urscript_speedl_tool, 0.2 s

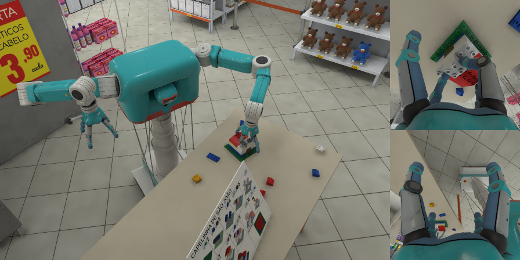R -402 811 824, 0 100 0, 24 0 97, 126, tips 0 -73 123, 72 0 123, 0 72 123, -72 0 123. L 223 1057 992, -4 100 5, -81 0 -58, 25, tips 0 18 121, 75 0 121, 0 -20 121, -76 0 121. Base. Camera 1137, -2 70 71, 100 3 0

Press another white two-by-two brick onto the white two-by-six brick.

speedl(in_tool([0.000, 0.000, 0.000, 0.00, 0.00, 0.00]), a=5) # right
rq_move(0) # right
set_thumb([0.000, 0.000, 0.000]) # right
set_index([0.000, 0.000, 0.000]) # right
set_middle([0.000, 0.000, 0.000]) # right
set_ring([0.000, 0.000, 0.000]) # right
speedl(in_tool([0.000, 0.000, 0.005, 0.03, -0.04, -0.01]), a=5) # left
rq_move(235) # left
set_thumb([0.000, 0.000, 0.000]) # left
set_index([0.000, 0.000, 0.000]) # left
set_middle([0.000, 0.000, 0.000]) # left
set_ring([0.000, 0.000, 0.000]) # left
set_base([0.000, 0.000, 0.00])
